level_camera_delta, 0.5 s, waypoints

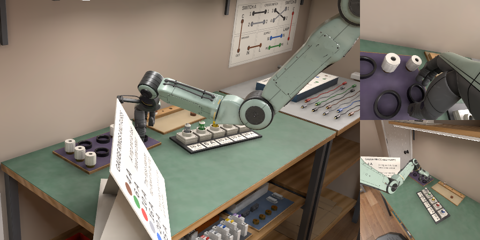R -85 691 1509, 0 100 1, -11 -1 99, 55, tips 19 19 149, 31 94 150, 8 93 150, -13 48 79. Base. Camera 723, 3 38 92, 100 -8 0

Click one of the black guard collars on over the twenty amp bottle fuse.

R500505500500500500491t501506500i500494499m500496499r500500500 B500500500
